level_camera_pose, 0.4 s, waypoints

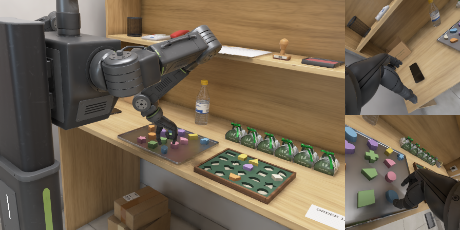R 3 505 1127, 1 100 0, 97 -1 23, 26, tips 12 13 104, 13 66 106, 5 37 63, -8 34 55, -18 33 50. L -392 271 1425, 0 100 0, -66 0 -75, 81, tips 13 10 103, 18 -89 104, 3 -90 105, -11 -90 102, -24 -88 86. Base. Camera 552, 2 33 94, 100 -5 0
R501626532501600500597499523026t500500500i500500500m500500500r500500500l500500500 L402568606500600500434500425081t500500500i500500500m500500500r500500500l500500500 B500500500

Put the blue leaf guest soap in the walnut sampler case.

R499628532500600500597500526025t500502500i500498500m500500499r500500499l500500499
